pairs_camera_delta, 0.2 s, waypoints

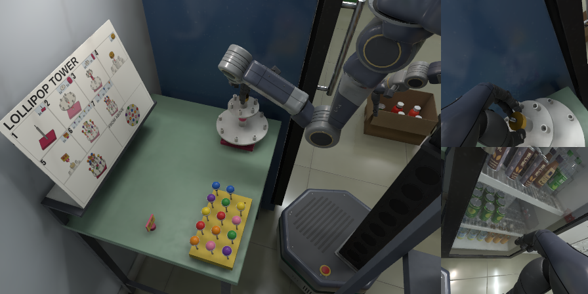R 561 -162 1206, 2 63 78, -66 -57 48, 96, tips 15 -12 123, 21 106 124, 4 106 125, -13 107 122, -28 104 102. L 76 -165 994, 2 63 77, -18 76 -62, 23, tips 14 -26 124, 24 -64 125, 6 -63 125, -10 -42 57, -22 -41 51. Base. Camera 1652, -1 -63 -78

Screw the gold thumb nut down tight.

R: position x=+0 y=+0 z=+0 thumb thumb_x=+0 thumb_y=+0 thumb_z=+0 index index_x=+0 index_y=+0 index_z=+0 middle middle_x=+0 middle_y=+0 middle_z=+0 ring ring_x=+0 ring_y=+0 ring_z=+0 | L: position x=+1 y=+0 z=+0 rotation rx=+0.0 ry=-0.4 rz=-0.6 grip=-14 thumb thumb_x=+1 thumb_y=-5 thumb_z=-1 index index_x=-1 index_y=+3 index_z=+0 middle middle_x=+0 middle_y=+2 middle_z=-2 ring ring_x=+0 ring_y=+1 ring_z=+0 little little_x=+1 little_y=+1 little_z=+1 | base forward=+0 left=+0 turn_left=+0.0
